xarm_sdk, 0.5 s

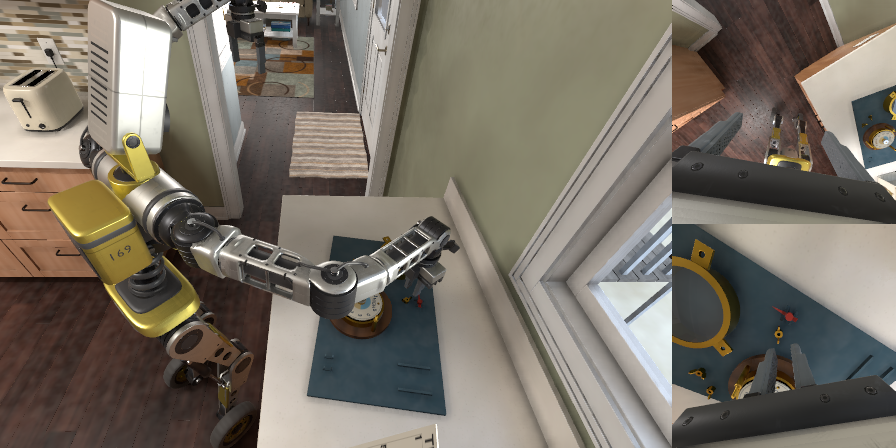R 430 -553 92, 0 1 -100, -20 -98 0, 21. L 487 154 465, 0 0 -100, 0 -100 0, 110. Base. Camera -151 -737 846, 56 45 -69, 67 -74 6
right.set_servo_cartesian([429.9, -553.5, 92.0, -179.7, 0.3, -11.6])
right.set_gripper_position(159)
left.set_servo_cartesian([486.9, 154.1, 465.3, 179.9, -0.1, 0.1])
left.set_gripper_position(850)
base.move(0.0, 0.0, 0.0)

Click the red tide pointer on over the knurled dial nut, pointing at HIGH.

right.set_servo_cartesian([457.6, -577.1, 52.3, -179.7, 0.0, 19.2])
left.set_servo_cartesian([486.8, 154.1, 465.1, 179.9, -0.1, 0.0])
